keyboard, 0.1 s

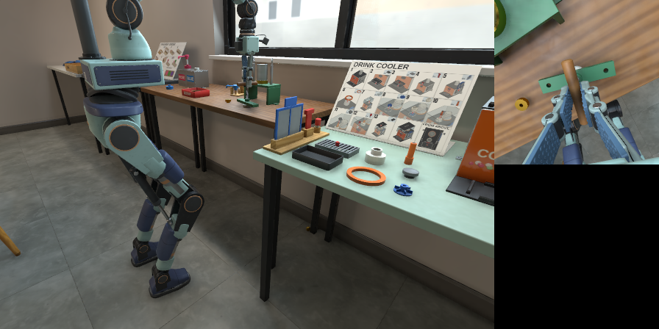R 1 144 1181, 0 100 1, 47 0 -88, 15. Base. Camera 1036, 0 42 91, 100 0 0

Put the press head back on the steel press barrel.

> r5 x15
